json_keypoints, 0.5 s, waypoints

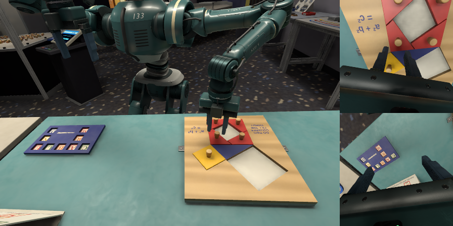R 415 30 317, 0 0 -100, 0 100 0, 110. L 318 433 66, -1 0 -100, -2 100 0, 36. Base. Camera 768 501 449, -72 -38 -57, -42 91 -8
{"right": {"points": [415.0, 29.5, 436.6, 415.0, -35.4, 316.5, 415.1, 94.6, 316.6]}, "left": {"points": [318.6, 432.4, 185.9, 317.0, 460.8, 66.0, 318.2, 404.6, 65.9]}, "base": [0.0, 0.0, 0.000]}

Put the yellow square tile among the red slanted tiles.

{"right": {"points": [415.4, 29.8, 436.3, 415.4, -35.1, 316.3, 415.5, 94.9, 316.4]}, "left": {"points": [394.8, 428.5, 178.8, 394.8, 456.6, 58.8, 395.5, 400.4, 58.8]}}
